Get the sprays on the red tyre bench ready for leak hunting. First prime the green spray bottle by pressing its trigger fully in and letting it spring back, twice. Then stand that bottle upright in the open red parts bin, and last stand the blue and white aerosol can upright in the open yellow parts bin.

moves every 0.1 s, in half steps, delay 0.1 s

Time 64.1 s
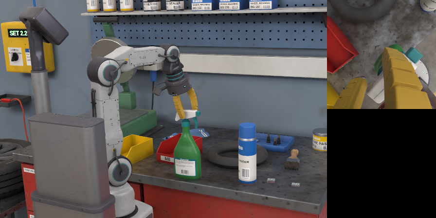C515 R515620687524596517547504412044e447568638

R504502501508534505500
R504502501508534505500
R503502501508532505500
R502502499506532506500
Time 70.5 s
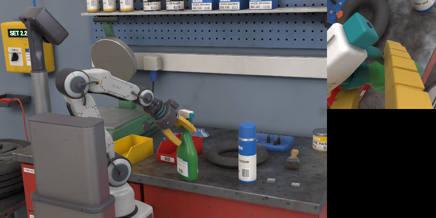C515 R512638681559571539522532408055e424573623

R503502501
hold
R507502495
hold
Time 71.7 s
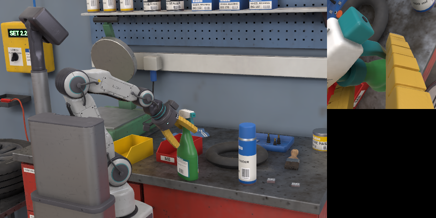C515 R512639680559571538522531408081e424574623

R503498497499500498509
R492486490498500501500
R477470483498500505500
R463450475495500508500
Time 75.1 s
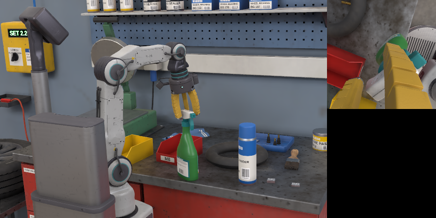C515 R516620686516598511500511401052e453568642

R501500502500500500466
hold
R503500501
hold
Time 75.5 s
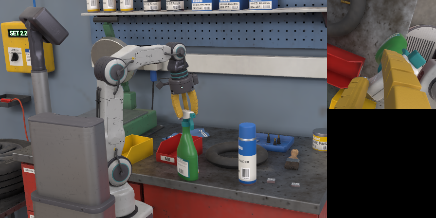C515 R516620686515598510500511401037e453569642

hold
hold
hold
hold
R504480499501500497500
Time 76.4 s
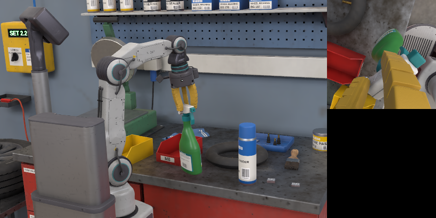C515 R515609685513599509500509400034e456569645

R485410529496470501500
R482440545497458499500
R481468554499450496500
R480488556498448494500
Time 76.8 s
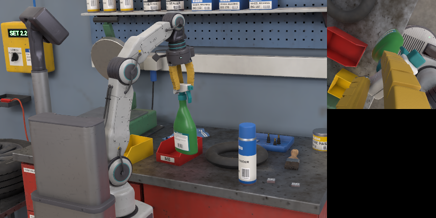C515 R512593692511599509524506403034e464571653

R481496558498448494500
R481500560498448494500
R481502560500448494500
R481502560500448494500
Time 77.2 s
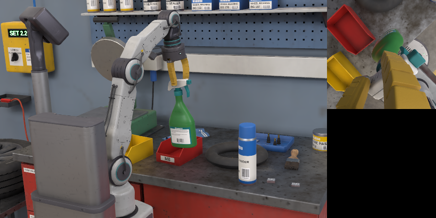C515 R508593705510599511559503420034e466572659

R479502561499448492500
R480502563499448492500
R480500563499448492500
R480500563499448492500
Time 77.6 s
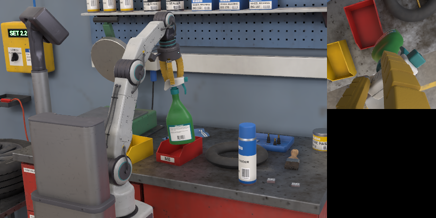C515 R504595717510598515583499444034e467574664

R480502563501448491500
R482502557501452491500
R485500552502458493500
R488500538500468494500
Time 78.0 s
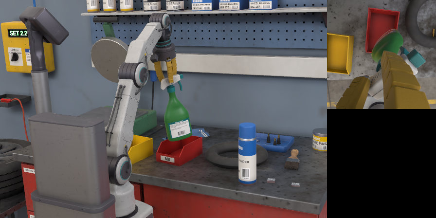C515 R499596732510598518598493483033e470581678

R492498526501478496500
R498496511501488497500
hold
hold
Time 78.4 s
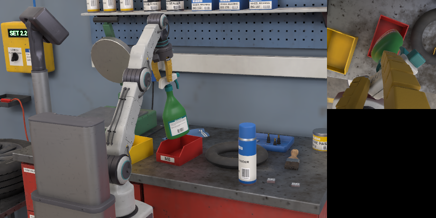C515 R497596738510598519600491498033e471585684

hold
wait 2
R506492494501500497500
R507492491
hold
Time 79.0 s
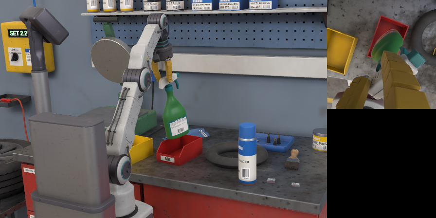C515 R497596737510598520600490498033e471585684

hold
hold
R507508502498500501500
R509526507494500502500
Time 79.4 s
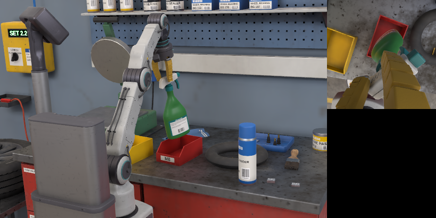C515 R497596737510598519600490498033e471585684

R514548516491500503500
R518560521487502505500
R520564525486502507500
R517560524487500505500
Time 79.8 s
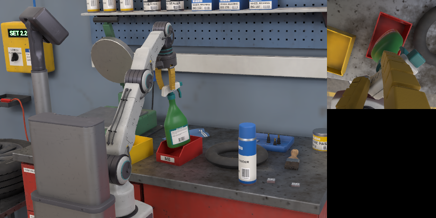C515 R500610742505599510600495498033e474590689

R512544517492500503500
R507528508494500502500
R504516501
R501514497
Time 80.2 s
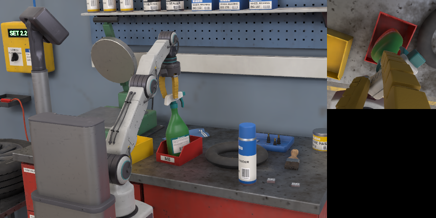C515 R502618746502600505600498498033e476593693

R500504494
hold
hold
R504506499498500501510
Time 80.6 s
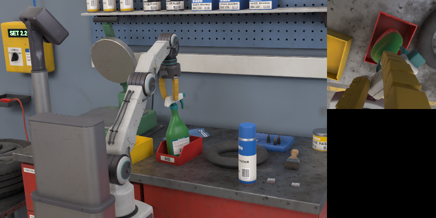C515 R502618745503600505600497498033e475591690

R508506497498502501509
R514506497
R516506498498504501500
R516500496
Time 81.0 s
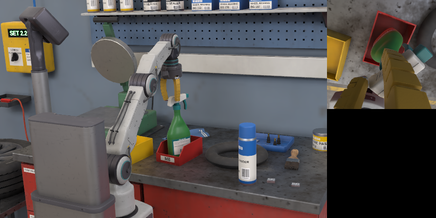C515 R504619745502600504600498496043e477593692

R516500496500504500500
R514500497
R510498498502502499537
R506498500
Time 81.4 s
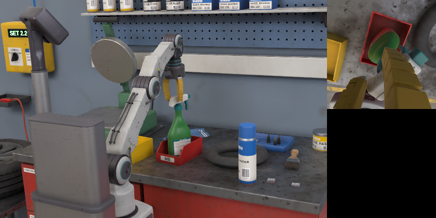C515 R507619744503600505600498494043e479595693

R504496499502500499540
R502496499502500499540
R501494497502500499540
hold
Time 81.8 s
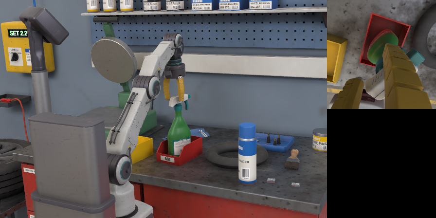C515 R507618744503600506600497494062e478594692

R502498499
hold
hold
hold
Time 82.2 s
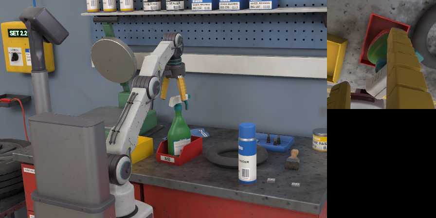C515 R507618744503600506600497494086e479595693

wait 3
R498500501
hold
R498500501
hold
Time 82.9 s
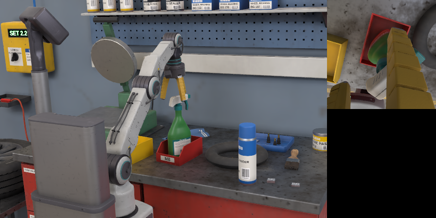C515 R507618745503600506600497494086e478595693

hold
R501480496508500497503
R503458490512504493509
R512442468518514491500
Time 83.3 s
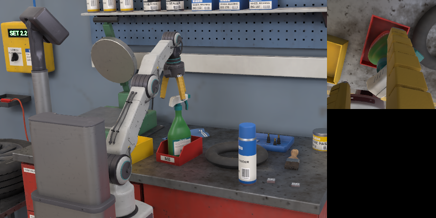C515 R507614744506599510600495493087e477591690

R525442453522526490510
R542458427519540493500
R557486411513554500500
R567506403510560503500
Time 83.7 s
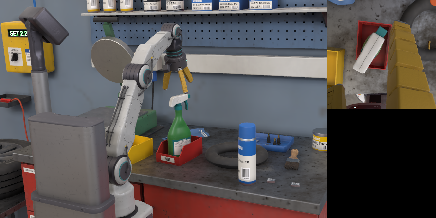C515 R513606733514597520595493470097e472580675

R569510403508562504500
R569510403508562505500
R569510403508562504500
R569510403508562504500
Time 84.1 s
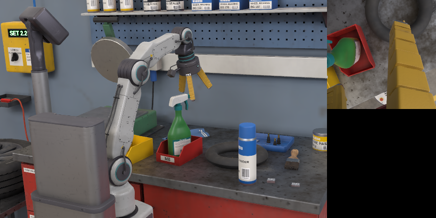C515 R528608710520596518567500426097e470573658

R569510403508562504500
R568512401510562503500
R568510401509562501503
R568510401509562501500
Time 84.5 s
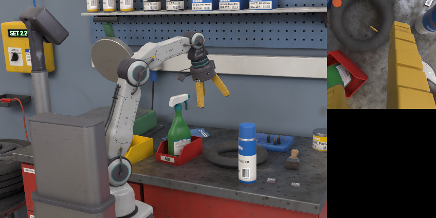C515 R540610693525596515532506406097e470572653

R570512400509562501504
R567516403509558501500
R564520413509552501500
R550526437506538500500
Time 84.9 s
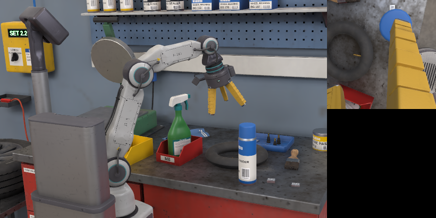C515 R555614671529595509484514402101e476573648

R536530464504522499500
R519522482
R508508493500502500500
hold
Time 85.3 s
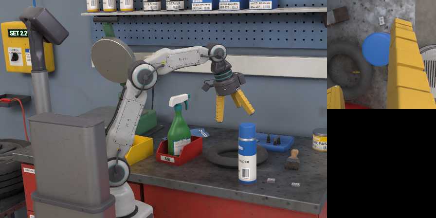C515 R560618667531595508474516405101e478574647

hold
R514520497500502500500
R528544494
R535564496500502500500
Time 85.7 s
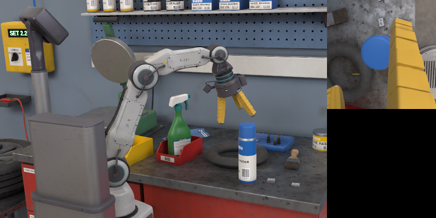C515 R562621666530595507473516405101e479574647

R532572501500502500490
R525564504
R516546503
R507522502
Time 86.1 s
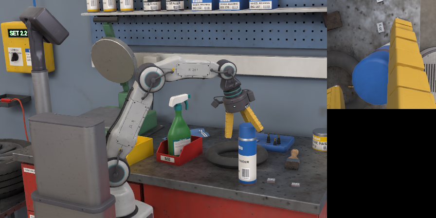C515 R568636666530595507472516405099e485577647

hold
hold
R501500502500500500460
R501500502500500500460
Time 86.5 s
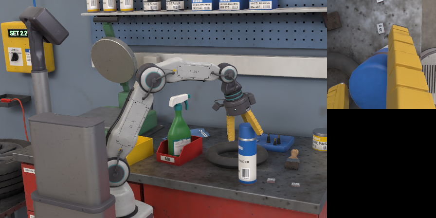C515 R568636666531595507472516405090e485577647

R500500500500500500460
R500498500500500500460
hold
R501500502
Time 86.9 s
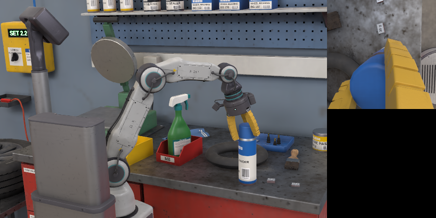C515 R568636666530595507472516405062e485577647

hold
hold
hold
hold
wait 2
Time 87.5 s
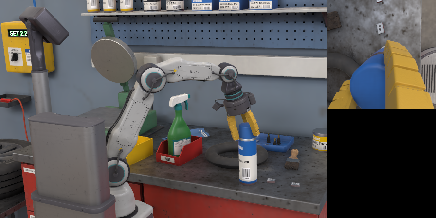C515 R568636666530595507472516405062e485577647

R499500504
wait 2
R499480504
R497456503
R492428503
R488410502499498498500
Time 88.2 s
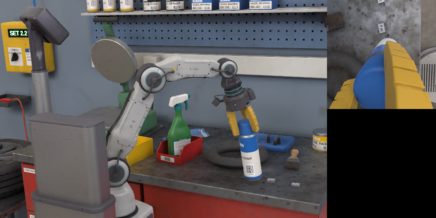C515 R568628666530595507472516405059e485577647

R472398512499496498500
R452404526500492500500
R428436547500484500500
R412470562499478498500
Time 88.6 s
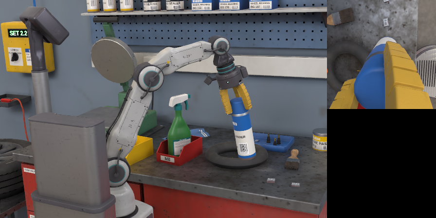C515 R558610672530595509479516403058e480575649

R402492570500474500500
R399498573500472500500
R399502575500472500500
R399502575500470500500
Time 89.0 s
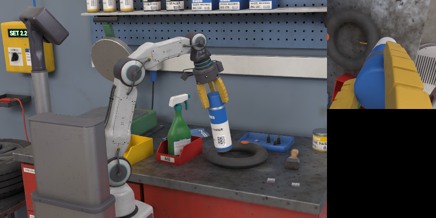C515 R537609686528595515499516401058e464570647

R399504575500466500500
R400504577500464500500
R400502577501464502500
R398502575501464502500
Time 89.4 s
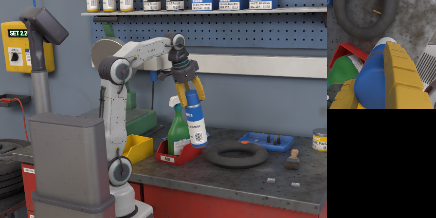C515 R516610701523595521524516404058e455569645

R398504575500462500500
R398504575500460500500
R398502575500460500500
R398502575500462500500
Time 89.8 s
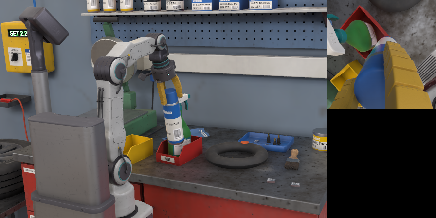C515 R495611716516595527550515415058e452569645

R396502576500462500500
R395502574500462500500
R397504573502464499500
R399504573502466499500
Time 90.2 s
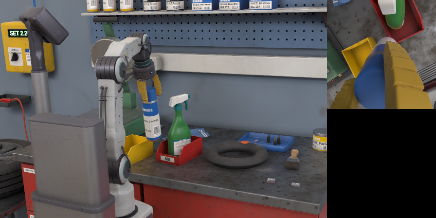C515 R474611731508595530571515432058e452569651

R405502566503470501500
R415502558500474500500
R433502545500480500500
R454502532503488501500
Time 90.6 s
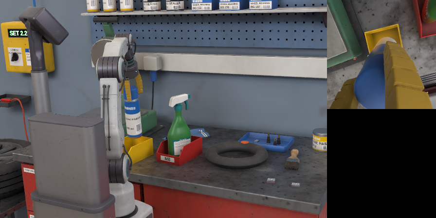C515 R457612742503595531582515445058e451571658

R476500517503494501500
hold
R500498500
R502498499
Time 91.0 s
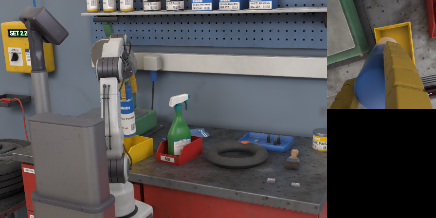C515 R453612745501595531584516449058e450571662

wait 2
R506498498
hold
R506496498
hold
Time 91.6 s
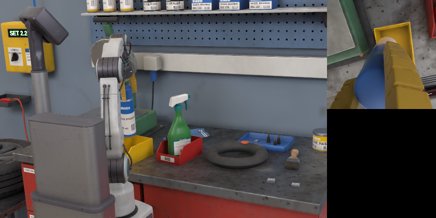C515 R453612745502595531584516449058e450571662

hold
hold
R502498499496500501500
R504498499490500502500
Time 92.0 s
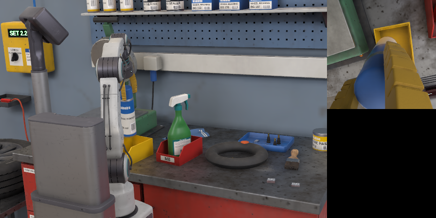C515 R453612745502595530584515448058e450572663

R504500501485500501500
R505506502481500500500
R504532501484500502500
R504562501487500500500
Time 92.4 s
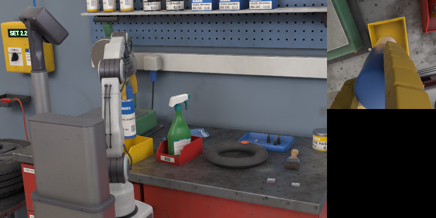C515 R454614746501598519584509447058e450574670

R504574499494500500500
R504572499
R503556497
R501538497
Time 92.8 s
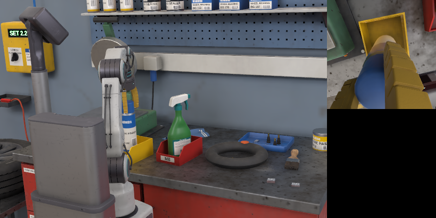C515 R454631746501599515584507447058e450574670

R501524497
R501516497
hold
hold
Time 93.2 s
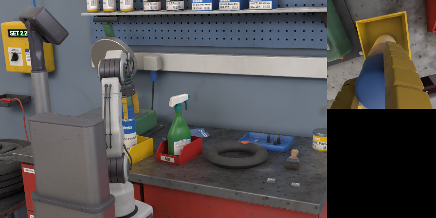C515 R454634746501599516584508447058e450574670

hold
R504510505498500501512
R505510509498502501500
R507510512
R508510516
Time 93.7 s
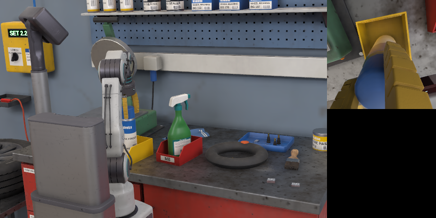C515 R454635747501599514584507446060e450575671

R506504517
R506500517
R507500514
R506502511500502500516
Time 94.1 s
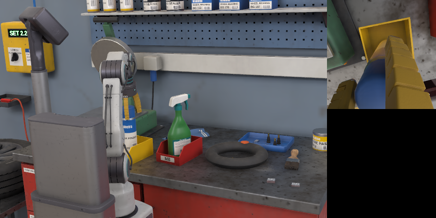C515 R455636751501599515584507446071e451577676

R504502505
hold
hold
R502496499500500500505
